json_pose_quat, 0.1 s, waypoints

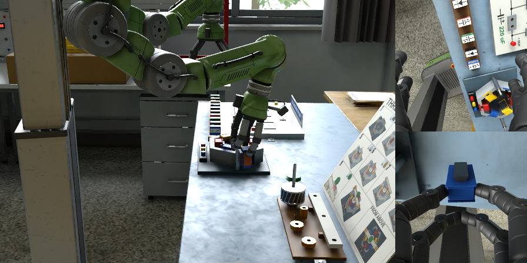R 366 -61 124, -26 1 -97, -5 -100 1, 27, tips 18 -21 146, 18 22 146, -18 5 140, -18 -5 140. L 391 442 241, 0 0 -100, 88 -48 0, 126, tips 18 74 147, 18 -74 147, -18 -74 147, -18 74 147. Base. Camera 41 -1186 574, 17 93 -33, 98 -18 0
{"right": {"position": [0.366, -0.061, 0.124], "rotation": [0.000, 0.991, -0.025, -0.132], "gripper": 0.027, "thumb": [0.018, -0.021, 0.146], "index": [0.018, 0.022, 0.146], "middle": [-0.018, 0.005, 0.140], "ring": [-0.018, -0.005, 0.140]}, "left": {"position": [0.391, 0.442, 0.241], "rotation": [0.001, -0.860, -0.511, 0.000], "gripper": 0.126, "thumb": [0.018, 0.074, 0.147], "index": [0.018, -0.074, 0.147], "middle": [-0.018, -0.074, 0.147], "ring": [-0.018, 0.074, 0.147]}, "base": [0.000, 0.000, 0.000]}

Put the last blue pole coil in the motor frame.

{"right": {"position": [0.406, -0.015, 0.146], "rotation": [0.034, 0.962, 0.240, -0.123], "gripper": 0.013, "thumb": [0.018, 0.007, 0.133], "index": [0.018, -0.018, 0.125], "middle": [-0.018, -0.015, 0.129], "ring": [-0.018, 0.015, 0.129]}, "left": {"position": [0.390, 0.442, 0.241]}}
